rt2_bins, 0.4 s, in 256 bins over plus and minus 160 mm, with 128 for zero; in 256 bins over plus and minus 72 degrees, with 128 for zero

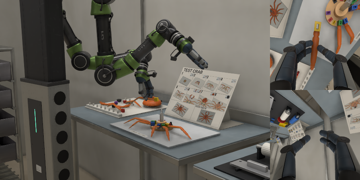R 315 -604 1229, 46 -54 -71, 72 70 -6, 25, tips 0 -21 145, 12 20 147, -12 21 147. L 378 -199 1020, 12 -18 -98, -98 -20 -8, 11, tips 0 14 144, 12 -14 146, -12 -14 147. Base. Camera -1077 -1592 1436, 69 70 -18, 71 -70 -2

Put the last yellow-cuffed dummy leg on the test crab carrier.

0 128 128 128 128 128 128 205 128 128 128 128 128 128 128 128 128 106 100 89 136 133 111 255 128 128 128 128 128 128 128 128 128 128 128 128
